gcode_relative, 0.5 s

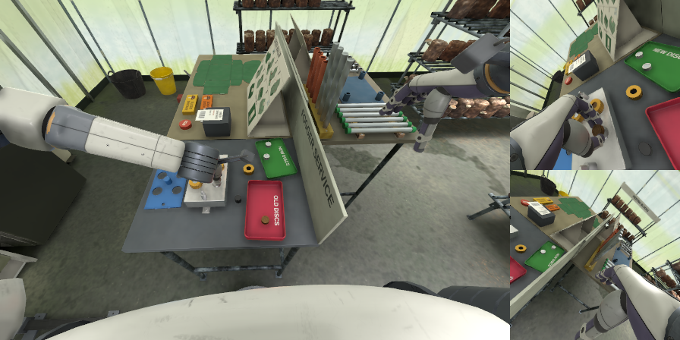R 398 -344 311, 0 0 -100, 100 0 0, 96, tips 15 -12 123, 21 106 124, 4 106 125, -13 107 122, -28 104 102. L 475 78 83, 0 0 -100, -99 -12 0, 15, tips 15 -30 124, 24 -59 125, 7 -62 125, -10 -42 56, -22 -42 51. Base. Head -6 52. Camera 125 -7 556, 61 -6 -79, -10 -99 0

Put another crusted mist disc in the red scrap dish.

T2 G91 G1 X-50.1 Y-96.0 Z-20.7 A0.0 B0.0 C0.0 S0.6
T2 M100 (thumb) -0.1 2.1 1.0
T2 M100 (index) 0.9 -1.2 1.1
T2 M100 (middle) -0.3 -2.2 0.8
T2 M100 (ring) 0.3 -1.9 -1.1
